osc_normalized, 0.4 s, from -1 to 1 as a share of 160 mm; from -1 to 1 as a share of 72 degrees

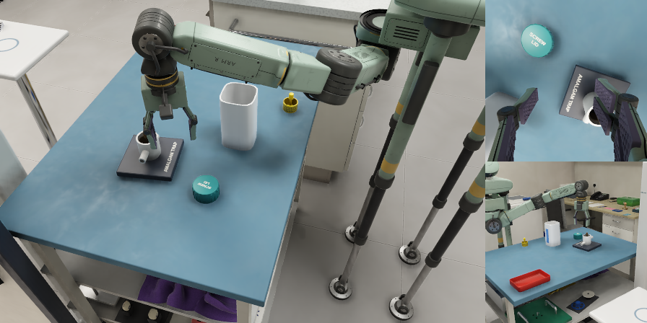R 582 498 137, 0 -1 -100, 84 54 -1, 74. Base. Camera 183 1042 748, 27 -63 -73, -92 -39 0

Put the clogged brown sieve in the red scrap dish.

[0.467, -0.135, -0.001, 0.000, 0.004, -0.085, -0.24, 0.000, 0.000, 0.000]
